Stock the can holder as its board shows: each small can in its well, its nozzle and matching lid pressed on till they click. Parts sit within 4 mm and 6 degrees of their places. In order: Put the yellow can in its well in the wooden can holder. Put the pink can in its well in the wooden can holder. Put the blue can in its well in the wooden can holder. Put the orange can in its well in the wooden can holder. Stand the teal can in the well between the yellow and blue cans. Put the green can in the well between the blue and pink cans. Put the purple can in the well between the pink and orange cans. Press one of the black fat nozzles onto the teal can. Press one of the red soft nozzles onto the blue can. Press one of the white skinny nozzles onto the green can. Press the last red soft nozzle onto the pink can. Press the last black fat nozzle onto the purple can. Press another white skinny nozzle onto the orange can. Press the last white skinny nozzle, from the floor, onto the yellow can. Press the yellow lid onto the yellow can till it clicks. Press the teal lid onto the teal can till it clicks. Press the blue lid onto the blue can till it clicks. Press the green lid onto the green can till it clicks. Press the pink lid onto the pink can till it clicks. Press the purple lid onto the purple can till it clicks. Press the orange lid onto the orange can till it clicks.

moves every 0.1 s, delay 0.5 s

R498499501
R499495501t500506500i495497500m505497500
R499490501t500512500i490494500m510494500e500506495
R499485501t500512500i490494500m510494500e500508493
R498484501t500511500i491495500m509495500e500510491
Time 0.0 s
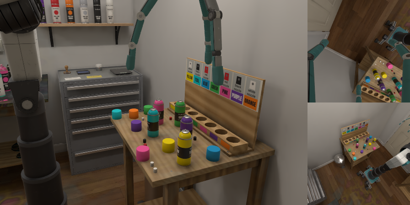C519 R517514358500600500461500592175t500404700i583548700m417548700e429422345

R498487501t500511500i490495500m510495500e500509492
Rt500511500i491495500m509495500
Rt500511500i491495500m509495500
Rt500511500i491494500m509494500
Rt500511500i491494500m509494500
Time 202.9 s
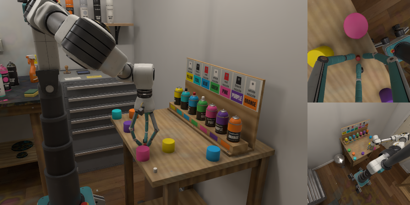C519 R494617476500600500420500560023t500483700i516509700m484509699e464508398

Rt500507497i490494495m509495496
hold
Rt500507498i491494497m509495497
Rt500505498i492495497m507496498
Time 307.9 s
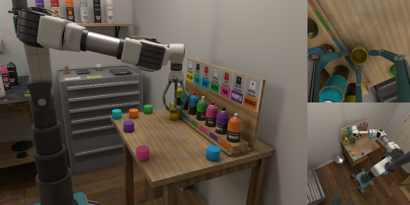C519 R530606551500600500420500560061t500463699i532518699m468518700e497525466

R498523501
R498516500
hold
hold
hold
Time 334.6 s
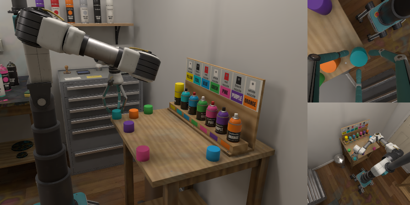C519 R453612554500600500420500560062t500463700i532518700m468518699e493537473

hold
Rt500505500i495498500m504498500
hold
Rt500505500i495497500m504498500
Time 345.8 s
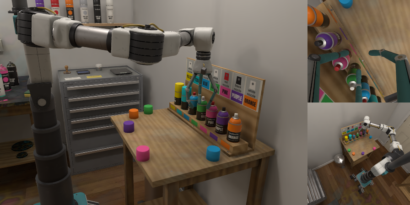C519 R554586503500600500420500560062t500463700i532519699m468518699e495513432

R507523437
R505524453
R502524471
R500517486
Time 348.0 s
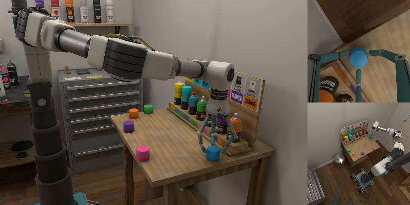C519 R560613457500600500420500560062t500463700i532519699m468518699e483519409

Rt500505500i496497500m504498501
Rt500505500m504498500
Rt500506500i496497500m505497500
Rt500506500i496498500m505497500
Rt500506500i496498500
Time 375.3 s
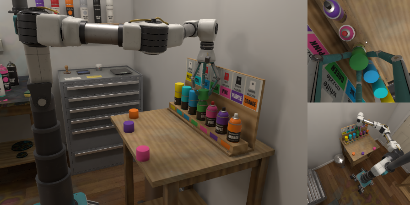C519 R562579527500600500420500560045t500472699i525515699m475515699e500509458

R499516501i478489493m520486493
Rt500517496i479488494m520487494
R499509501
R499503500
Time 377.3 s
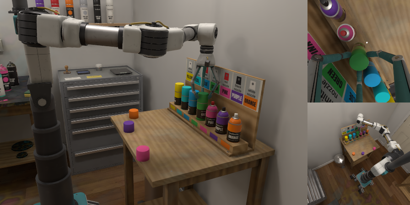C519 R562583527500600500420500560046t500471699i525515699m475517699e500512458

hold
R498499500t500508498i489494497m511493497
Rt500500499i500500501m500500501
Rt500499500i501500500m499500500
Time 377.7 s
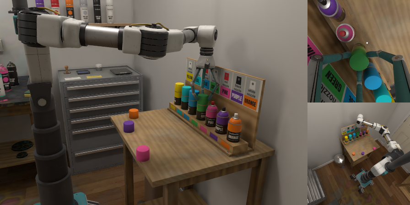C519 R562584527500600500420500560046t500471699i525514699m475517699e500513458

Rt500499500i501501500m499501500
Rt500498500i501501499m499501499
Rt500498500i502501500m498501500
Rt500495500i504502500m495502500
Ri504502500m495501500
Ri503502500
Rt500498501
hold
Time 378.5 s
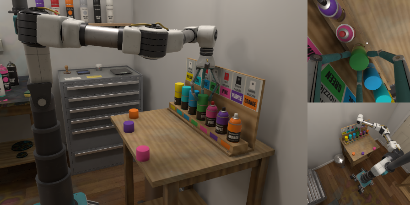C519 R562584527500600500420500560051t500469699i528516699m473518699e500513458

hold
R498486501
R497473499e501487499
R490458492e501480487
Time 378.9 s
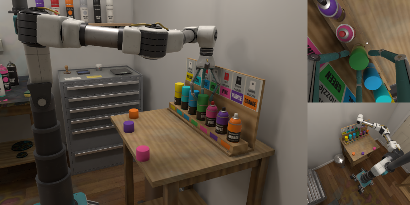C519 R561584527500600500420500560062t500463699i532518699m468519699e500513458

R481455482e499481472
R468471469e495490452
R459492458e490502439
R452512452e485509432
R450522450e480512431
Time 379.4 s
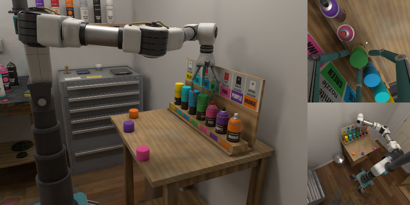C519 R561580527500600500420500560062t500462700i532518699m468519699e500512458

R449525450
R448527450
R448526450
R448527450
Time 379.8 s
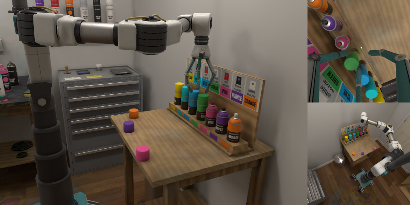C519 R552572517501600500420501560062t500462700i532518699m468519699e499507445

R448527450
R449527450
R448527450
R449527449
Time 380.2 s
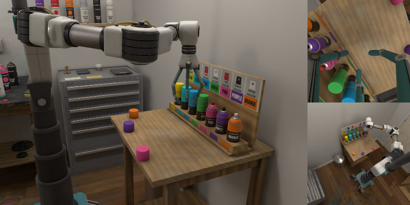C519 R537581501501600500420501560062t500462700i532518699m468519699e492511423

R448527450
R449526450
R450526451
R453524454500499501500
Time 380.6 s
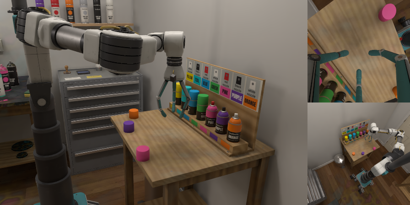C519 R521590485501600500420501560062t500462700i532518699m468519699e481513405

R461521462
R471518473
R482511484
hold
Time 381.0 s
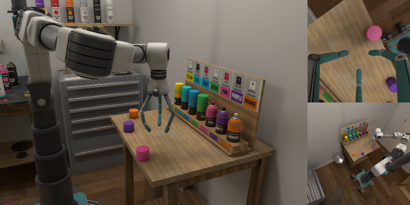C519 R505599469501600500420501560062t500462700i532518699m468519699e467512389

hold
R498500500
hold
hold
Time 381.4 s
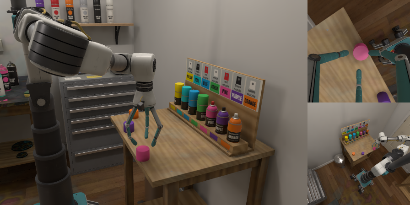C519 R494605457500600500420500560062t500462700i532518699m468519699e454508379

hold
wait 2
R500498501
hold
hold
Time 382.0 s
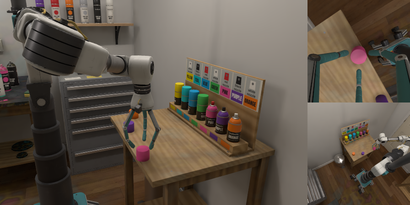C519 R493607455500600500420500560062t500462700i532518699m468519699e452508378

R499499501
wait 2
R498509501
R498518501
R498524501500501500500
R498523501
R498516501
hold
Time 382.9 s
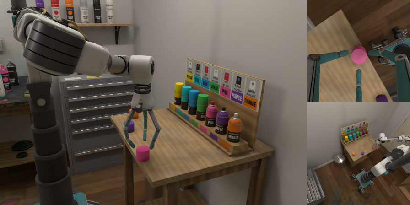C519 R493607456500600500420500560062t500462700i532518699m468519699e452508378

hold
hold
hold
Rt500503500i498499501m501499501
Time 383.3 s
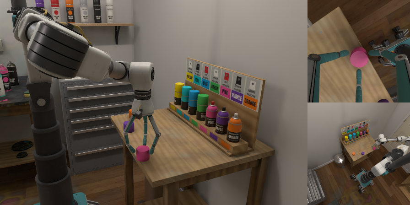C519 R493613456500600500420500560062t500462700i532518699m468519699e453510379

Rt500505500i496498501m503497501
Rt500505500i496498500m504497500
Rt500506500i495497500m505497500
Rt500506500i495497500m505497500
Rt500501500i499500500m504498500
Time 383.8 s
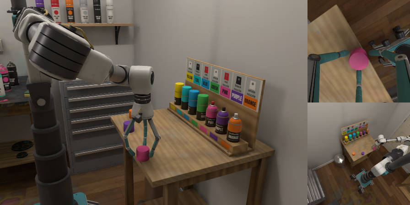C519 R493615456500600500420500560062t500462700i532518699m468519699e454511379

Rt500502499i498498499m502499499
Rt500508497i490494497m509495497
Rt500515496i482489495m516491495
Rt500518496i477486493m521488494
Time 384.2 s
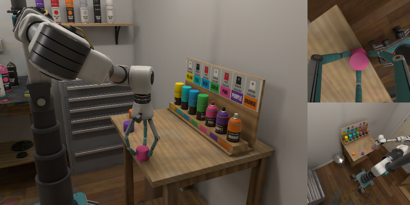C519 R493615456500600500420500560050t500469700i527516700m473516700e454511379

Rt500517496
hold
Rm520487494
hold
hold
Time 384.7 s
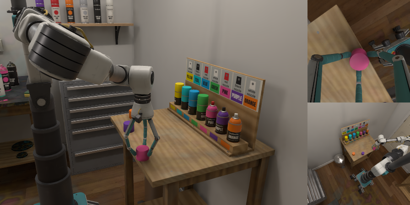C519 R493615456500600500420500560046t500471699i526516699m475515699e454511379

R507492506
R516484513
R531476523
R541471531e531505522
R550467536
R553465539
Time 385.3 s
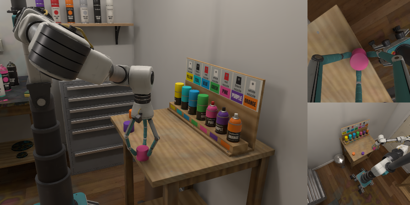C519 R493615456500600500420500560044t500472699i525515699m475514699e454511379

R554463540
R554463540
R555463540
R555464540e538498545
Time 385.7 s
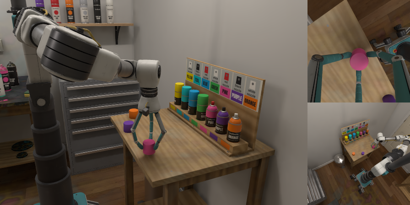C519 R501610461500600500420500560044t500472699i525515699m475514699e459512383

R555464541500500499500e536493546
R554464541
R554463540
R554463540
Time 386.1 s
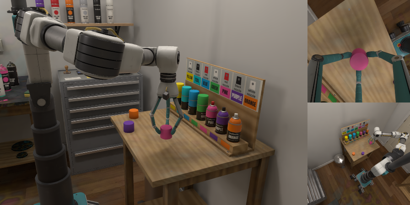C519 R518599473499600500420499560044t500472699i525515699m475514699e472514395

R554464540
R554464540
R553465539
R549469537m521489493
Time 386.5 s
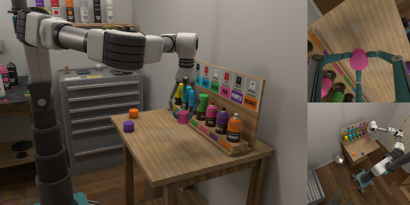C519 R536588486499600500420499560044t500472699i525515699m475514699e485513410

R538484528
R525499519e507497537
R512507509e503500519
hold
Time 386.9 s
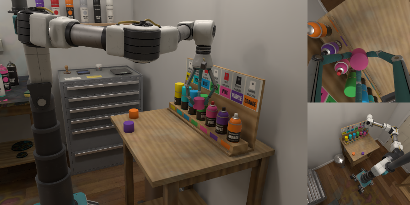C519 R554577498499600500420499560044t500472699i525515699m475514699e494510428

hold
hold
hold
Ri478488493m520487494
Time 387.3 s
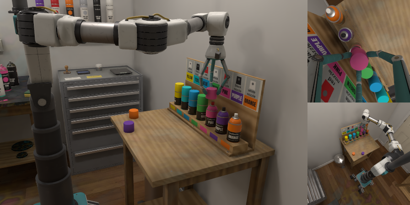C519 R567571509499600500420499560044t500473699i525515699m476515699e499506447

hold
hold
hold
hold
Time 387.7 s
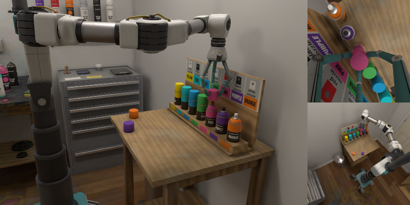C519 R569573509500600500420500560044t500473699i525515699m476515699e499506448

hold
R498507500
R499515500
R499523500
R499526500
R499524501
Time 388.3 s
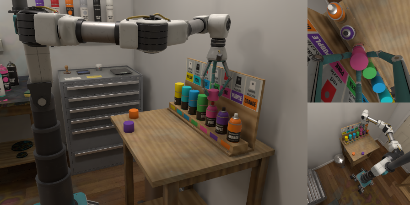C519 R569573509500600500420500560044t500473699i525515699m475514699e499506448

R498522501
R498518501t500515497i479486493m522489493
R498515501
R498513500
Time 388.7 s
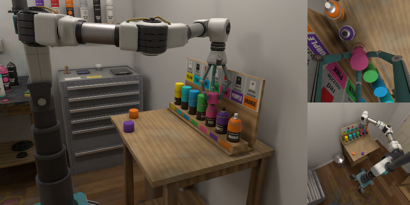C519 R569578509500600500420500560044t500472699i525515699m475514699e499508448

R498516500
hold
Rt500518495i479487494m520489494
R498508501
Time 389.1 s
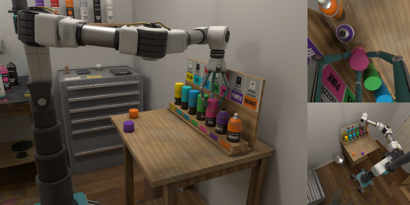C519 R569585509500600500420500560045t500472699i525516699m475514699e499512449

R498502500
R498497500
R498494500
R497490501
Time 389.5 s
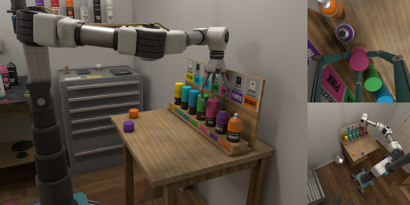C519 R569585509501600500420501560045t500471699i526515699m476514698e499513449

R497488501
R497488501
R497491501
hold
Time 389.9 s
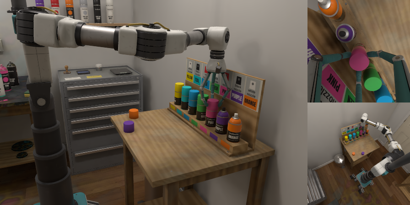C519 R569585509500600500420500560046t500471699i526516699m475514698e499513449

hold
hold
R498502500
R498507500
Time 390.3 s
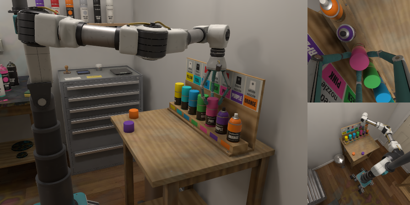C519 R569583509500600500420500560046t500472699i526516699m476515699e499512449

R498507500
hold
hold
Rt500517496i477486493m520487494
hold
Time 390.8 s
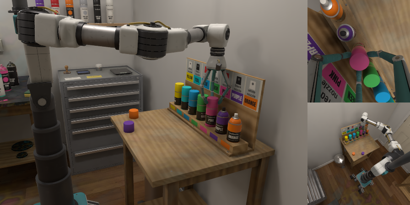C519 R569582509500600500420500560046t500472699i526516699m476515699e499511448

hold
Rt500515496i480488494m519489494
Rt500507499i491494498m509495498
Rt500499500i501500500m500501500
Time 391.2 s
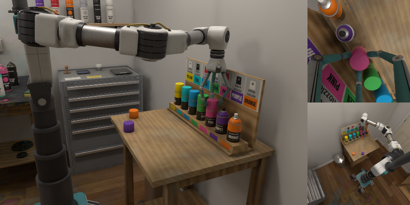C519 R569585509500600500420500560046t500472699i526516699m476515699e499512448

Rm499501500
Rt500499500i501501500m499501500
Rt500498500i501501500m498501500
Rt500496500i503502500m497501500
Rt500494500i504502500m495502500
Ri503501500m496502500
Ri502500500
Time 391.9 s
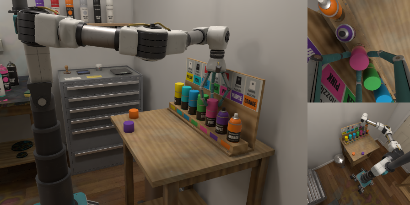C519 R569584509500600500420500560050t500469699i528517700m473516699e499512448

hold
hold
R498488500e501493501
R494477501e501489498
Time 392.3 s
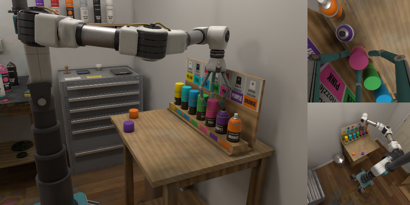C519 R569584509500600500420500560059t500464699i531519699m469517699e499512448

R480469502e499486486
R464470503
R449484503
R439501504
R433515504
R431521505
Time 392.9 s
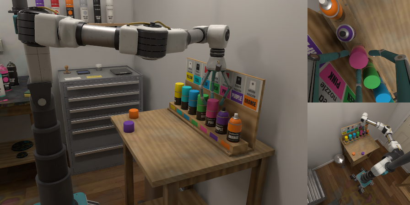C519 R569582509500600500420500560061t500463699i532519699m468518699e499511448

R431522505e490511472
R431523505e490510475
R431523505
R431523505
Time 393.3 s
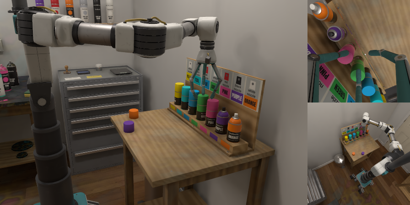C519 R556576510501600500420501560061t500463699i532519699m468518699e497509438

R431523505
R431523505
R431523505
R431523505
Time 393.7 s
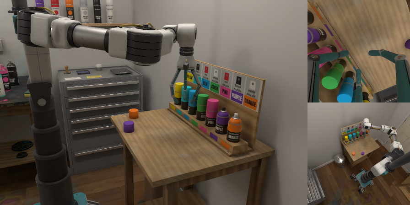C519 R535583511501600500420501560061t500463699i532519699m468518699e494513429

R431523505e495515496
R431523505e496516498
R433522505e497517502
R438521505
